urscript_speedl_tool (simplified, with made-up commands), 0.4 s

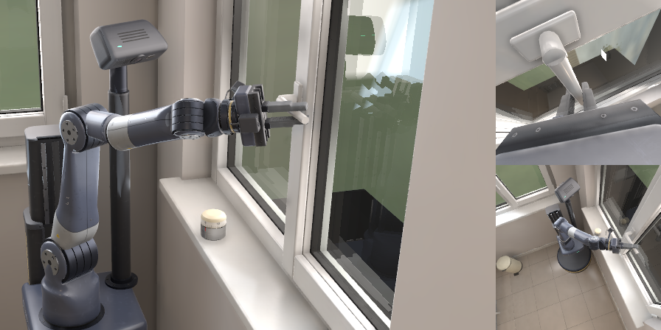R 126 512 1480, 96 -18 -22, -20 -98 -7, 17. Camera 952, 2 39 92, 100 -5 0

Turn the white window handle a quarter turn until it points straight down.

speedl(in_tool([0.002, -0.059, -0.014, 0.26, -0.09, 0.38]), a=5)
rq_move(255)
